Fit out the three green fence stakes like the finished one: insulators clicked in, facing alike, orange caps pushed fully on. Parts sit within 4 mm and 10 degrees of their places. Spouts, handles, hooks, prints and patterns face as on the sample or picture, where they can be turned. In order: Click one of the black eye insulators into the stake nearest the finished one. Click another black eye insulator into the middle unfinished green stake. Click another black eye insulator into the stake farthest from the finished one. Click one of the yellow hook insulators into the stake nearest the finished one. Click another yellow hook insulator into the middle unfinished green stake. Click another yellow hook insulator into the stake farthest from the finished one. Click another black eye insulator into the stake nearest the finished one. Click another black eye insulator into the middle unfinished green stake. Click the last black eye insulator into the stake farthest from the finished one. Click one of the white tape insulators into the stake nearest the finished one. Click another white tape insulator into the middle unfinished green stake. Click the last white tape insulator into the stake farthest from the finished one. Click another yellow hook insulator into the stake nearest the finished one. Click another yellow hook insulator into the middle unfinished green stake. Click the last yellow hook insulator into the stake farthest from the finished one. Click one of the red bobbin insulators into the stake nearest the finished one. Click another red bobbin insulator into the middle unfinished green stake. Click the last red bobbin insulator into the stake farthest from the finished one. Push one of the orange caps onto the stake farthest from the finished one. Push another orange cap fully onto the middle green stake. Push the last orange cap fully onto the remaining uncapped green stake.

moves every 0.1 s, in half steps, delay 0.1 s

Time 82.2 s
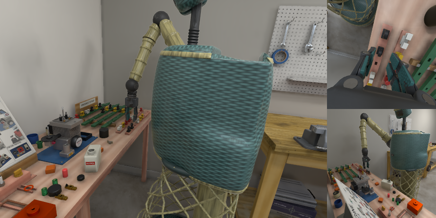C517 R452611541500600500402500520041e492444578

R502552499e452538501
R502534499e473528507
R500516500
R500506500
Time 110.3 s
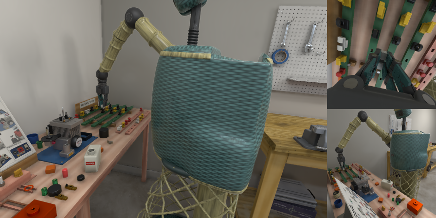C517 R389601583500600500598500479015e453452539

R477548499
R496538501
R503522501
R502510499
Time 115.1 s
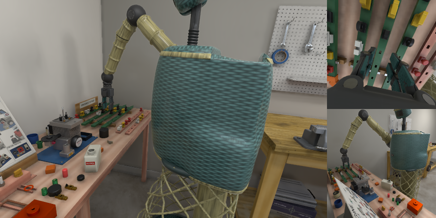C517 R402604579499600500598501479040e457447539

R610500482
R610500482
R608500483
R608500483
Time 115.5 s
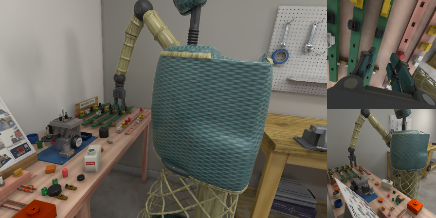C517 R426604574499600500598501479040e467439541

R607500481
R606506481
R602520483
R584538486
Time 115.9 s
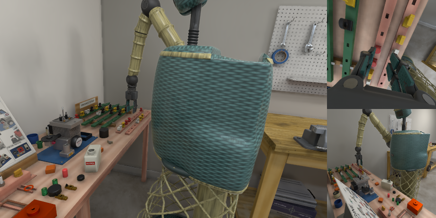C517 R446604571499600500598501479040e477433544

R551560493
R522568497
R506558498
R499540498
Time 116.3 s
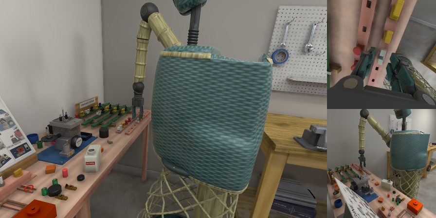C517 R459618569500600500598500479040e475439554

R499520498
R499508498
R500504500
R500502500
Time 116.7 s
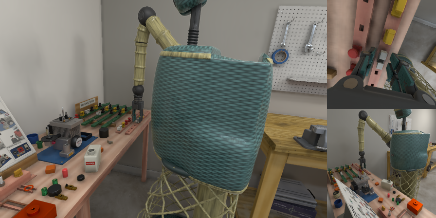C517 R459622569500600500598500479040e471444557

hold
hold
R500500500500500500460
R500500500
hold
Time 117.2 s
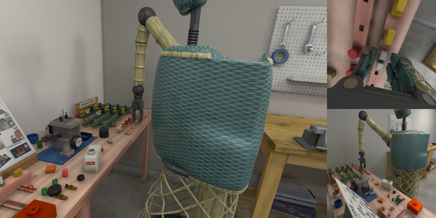C517 R459622569500600500598500479036e471445557

hold
hold
hold
R500490500
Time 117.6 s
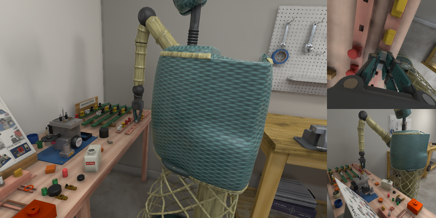C517 R459622569500600500598500479015e471445557

R500470500
R497444499
R493420498
R477414501e549438445
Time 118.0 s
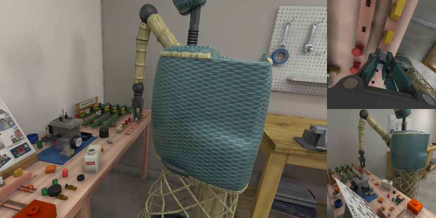C517 R459616569500600500598500479015e474439554

R446430508
R418454513
R399478515
R395494514
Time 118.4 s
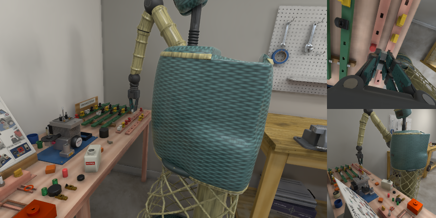C517 R448601571500600500598500479015e480430542

R398500516
R398500516
R396500516
R395502514
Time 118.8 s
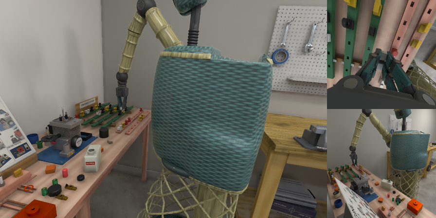C517 R426600574501600500598499479015e470436538

R398506516e456540502
R410516514
R432534510
R456548506
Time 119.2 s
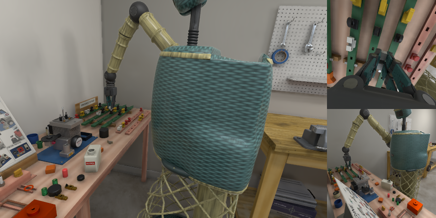C517 R406601577501600500598499479015e460444538

R480546503
R496536501
R502520499
R502510499
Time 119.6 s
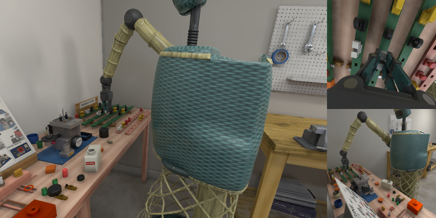C517 R398611579500600500598500479015e453453540

hold
hold
hold
R502502499
R500506500
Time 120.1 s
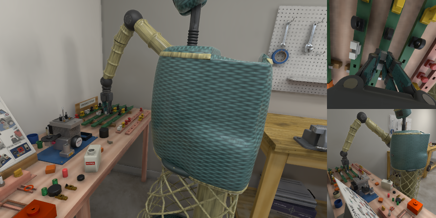C517 R398612579500600500598500479015e452453540

R500510500
R500512500500500500509
R499514498
R499514498
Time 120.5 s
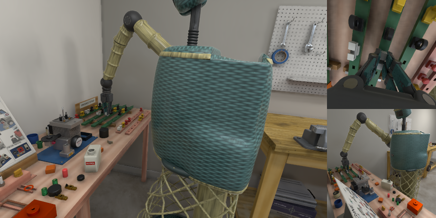C517 R398615579500600500598500479015e452455541

R500510500
hold
hold
hold
hold
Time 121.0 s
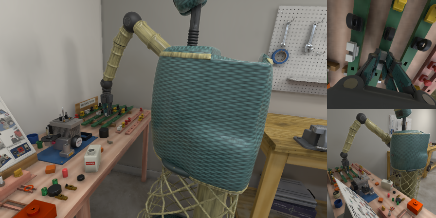C517 R398616579500600500598500479015e451456542

R500516500
R500526500
R500538500
R500546500
R500548500
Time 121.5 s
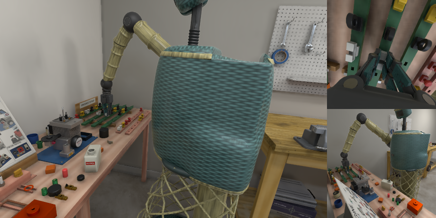C517 R398616579499600500598501479015e450457542

R502544499
R502524499
R502504499
R501500497
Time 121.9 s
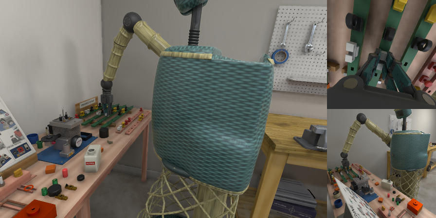C517 R398617579500600500598501479015e450457542

hold
hold
R499498498500500500490
R499496498
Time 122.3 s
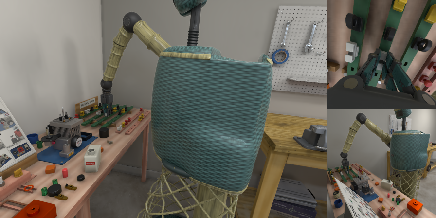C517 R398617579500600500598500479015e451456541

hold
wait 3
R500498500
hold
hold
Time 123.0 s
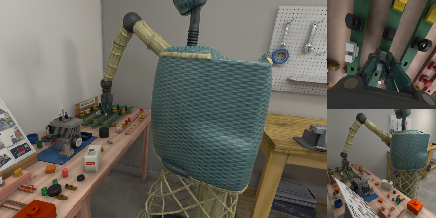C517 R398617579500600500598500479015e451456541

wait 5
R500500500500500500525
hold
hold
hold
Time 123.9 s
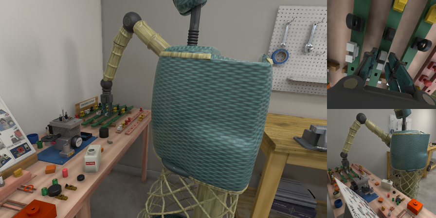C517 R398616579500600500598500479040e451456542

R501494497
R501474497
R504454494
R518444477
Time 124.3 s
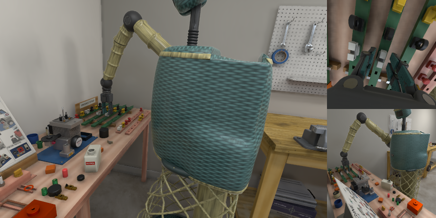C517 R398614579500600500598500479040e452455541

R533448455
R546466436
R554486423
R559498419
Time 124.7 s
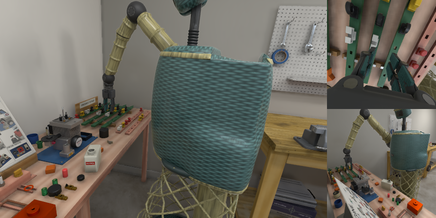C517 R406604568499600500598501479040e458444533

R561502418
R561502418
R559500419
R559502419
